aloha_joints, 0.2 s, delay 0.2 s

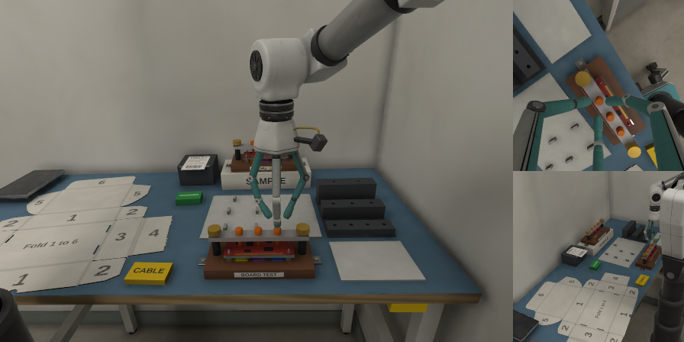R joints 76 95 -105 120 -105 64 88, 278 -415 112, 0 0 -100, -51 86 0, 28, tips 0 -20 199, 17 10 199, -18 10 199. Torso joints 531. Base. Camera -218 -435 435, 91 11 -41, 10 -99 -4
[1.319, 1.656, -1.836, 2.091, -1.833, 1.120, 1.532, 0.16, 0.000, -0.020, 0.199, 0.017, 0.010, 0.199, -0.018, 0.010, 0.199, 0.531, 0.000, 0.000, 0.000]

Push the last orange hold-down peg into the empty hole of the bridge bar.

[1.328, 1.672, -1.818, 2.110, -1.822, 1.147, 1.529, 0.21, 0.000, -0.025, 0.199, 0.021, 0.013, 0.199, -0.022, 0.013, 0.199, 0.531, 0.000, 0.000, 0.000]
